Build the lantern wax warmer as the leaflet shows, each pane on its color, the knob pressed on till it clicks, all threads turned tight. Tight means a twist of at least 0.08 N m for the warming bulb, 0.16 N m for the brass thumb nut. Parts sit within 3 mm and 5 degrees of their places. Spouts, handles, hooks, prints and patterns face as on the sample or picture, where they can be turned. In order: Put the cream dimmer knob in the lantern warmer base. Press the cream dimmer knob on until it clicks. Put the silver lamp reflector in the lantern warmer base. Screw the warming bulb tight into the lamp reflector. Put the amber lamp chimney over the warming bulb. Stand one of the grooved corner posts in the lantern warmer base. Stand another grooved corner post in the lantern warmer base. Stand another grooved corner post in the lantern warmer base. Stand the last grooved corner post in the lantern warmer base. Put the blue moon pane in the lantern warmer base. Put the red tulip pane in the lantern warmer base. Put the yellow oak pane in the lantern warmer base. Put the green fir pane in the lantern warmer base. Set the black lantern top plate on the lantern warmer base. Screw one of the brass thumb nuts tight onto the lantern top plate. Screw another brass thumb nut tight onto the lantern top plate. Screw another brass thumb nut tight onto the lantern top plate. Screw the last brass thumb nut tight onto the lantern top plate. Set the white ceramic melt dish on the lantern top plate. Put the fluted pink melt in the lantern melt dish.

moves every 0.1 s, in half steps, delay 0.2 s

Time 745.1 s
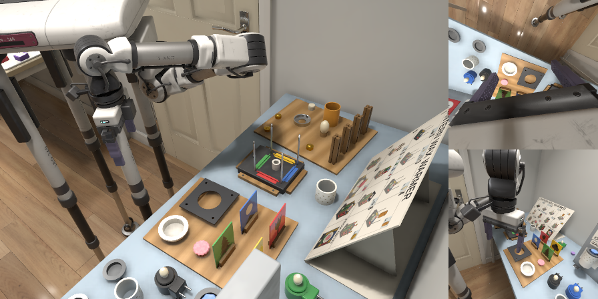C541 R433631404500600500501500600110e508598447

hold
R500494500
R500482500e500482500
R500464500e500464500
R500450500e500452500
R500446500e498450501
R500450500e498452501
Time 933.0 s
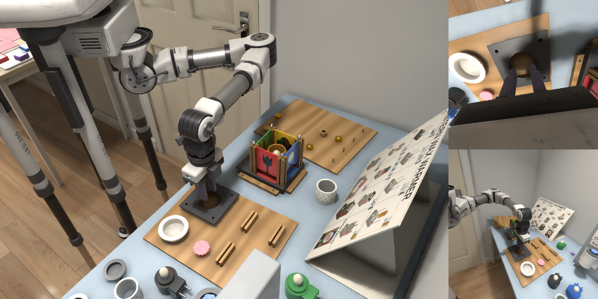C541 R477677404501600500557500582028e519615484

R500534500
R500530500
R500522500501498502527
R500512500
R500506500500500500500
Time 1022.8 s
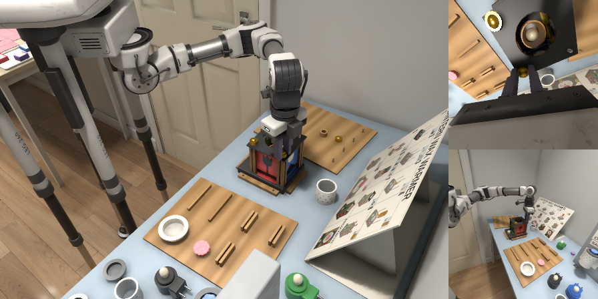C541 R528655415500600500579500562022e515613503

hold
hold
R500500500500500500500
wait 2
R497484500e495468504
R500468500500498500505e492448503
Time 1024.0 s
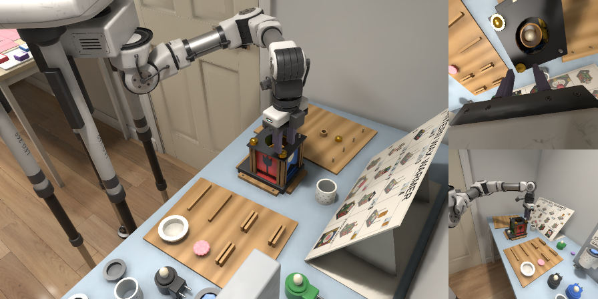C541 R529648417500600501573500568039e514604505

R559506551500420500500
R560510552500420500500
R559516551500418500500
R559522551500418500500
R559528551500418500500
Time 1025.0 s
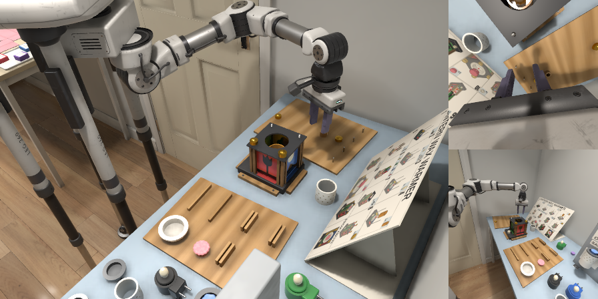C541 R556655441499600500452500588039e508604517

R560536552500418500500
R559536551502420499500
R554536544502426499500
R541540534499442498500
R528542524499462498500
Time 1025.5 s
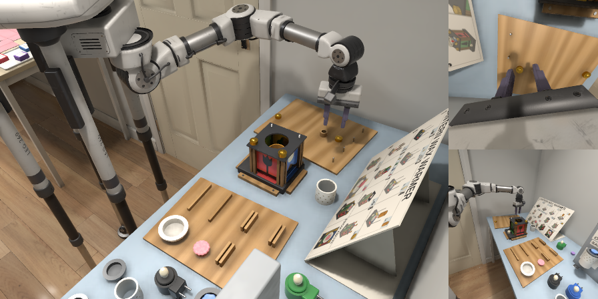C541 R573666456499600500404499528039e508607519

R514538512500480500500
R505532504
R500520500
hold
hold
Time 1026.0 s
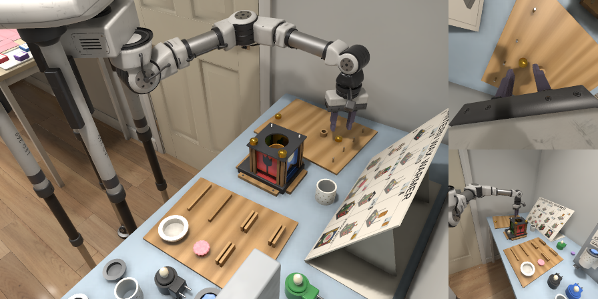C541 R579675461499600500400499497039e509612518

hold
hold
R500510500
R500522500
R500534500
R500540500
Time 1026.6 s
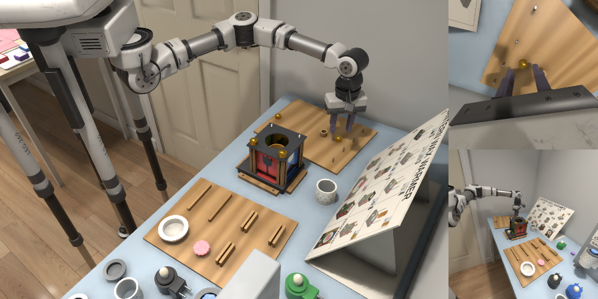C541 R579677461500600500400500497039e509613518

R500536500
R499526498
R500512497
hold
R500500500
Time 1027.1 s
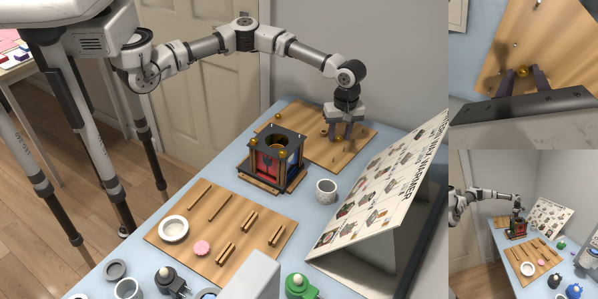C541 R579686461499600500400499497039e509617518

R500500500500500500461
hold
hold
hold
hold
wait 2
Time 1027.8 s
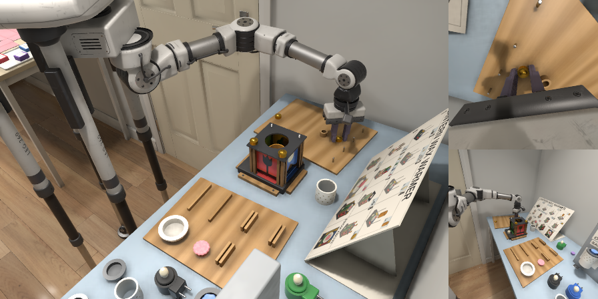C541 R579686461500600500400500497025e509617518

hold
R500486500
R498470501
R496450501500496500500
R489440498500486500500
R475444494500466500500
R460456490500446500500e487476520
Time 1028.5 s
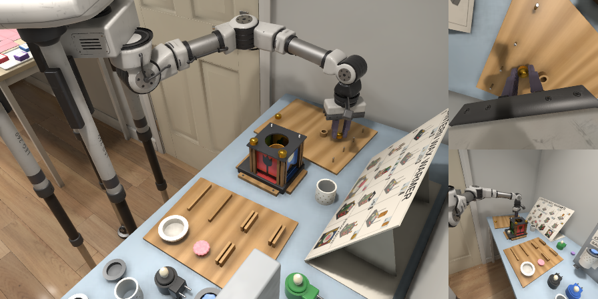C541 R579680461500600500400500496022e509614519

R449462489500432500500
R442464486501426502500
R439464486501422502500
R441464485500422500500
R442464486498422501500
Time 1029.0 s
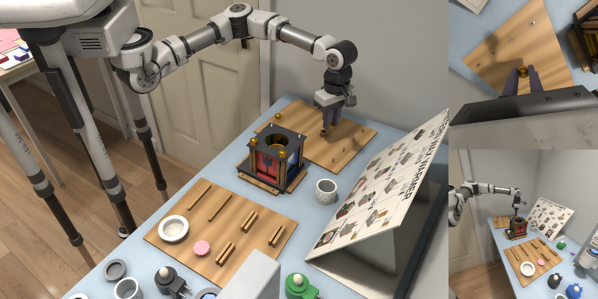C541 R569668459500600500413500451022e505607524

R442464486498422501500
R442464486500422503500
R442462486501422502500
R442464486501422502500
R442464486500422500500e479464509
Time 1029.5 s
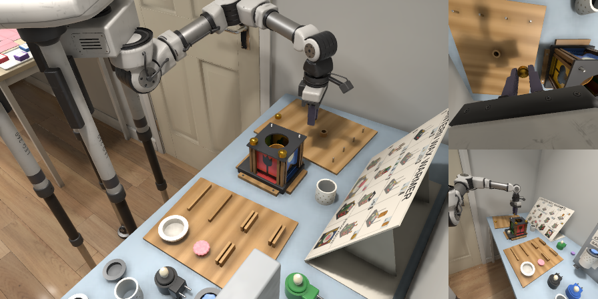C541 R554659454500600500464500407022e500597528

R442464486498422501500e485488514
R442464486498422501500e488494511
R442464486501422502500e493500510
R442464486501424502500e492494506
R445466487501428502500e496502505
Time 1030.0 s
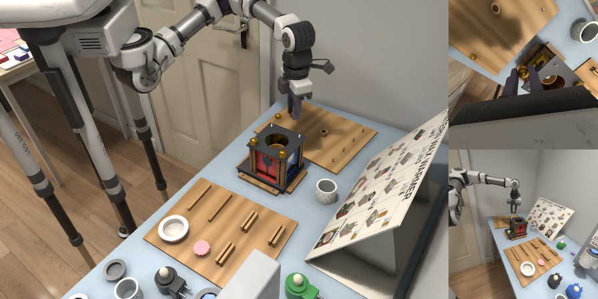C541 R540651451500600499525499403022e495590531

R452470489500434500500e494494505
R463486491500448500500
R474504495500464500500
R486518498500482503500
R496522498
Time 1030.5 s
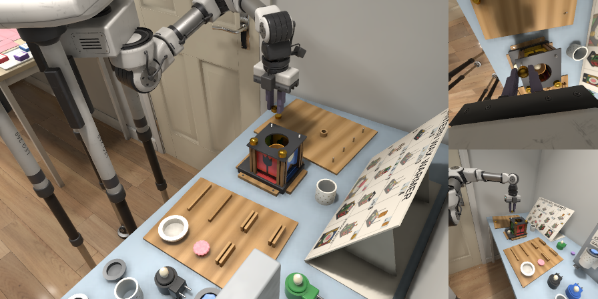C541 R526642447501600500579499439022e493588532

R502516499
hold
hold
R498500501
hold
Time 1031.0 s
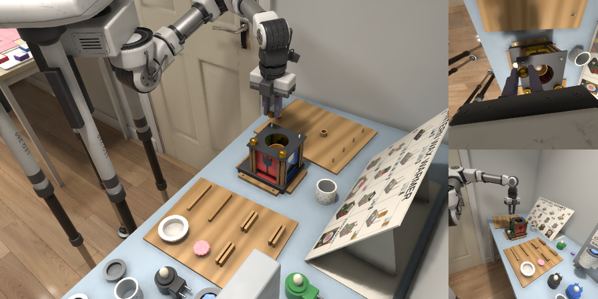C541 R524646447500600500584500445022e493589532

hold
hold
R502510499
R502520499500498500500
R500526500
R500526500500496497500
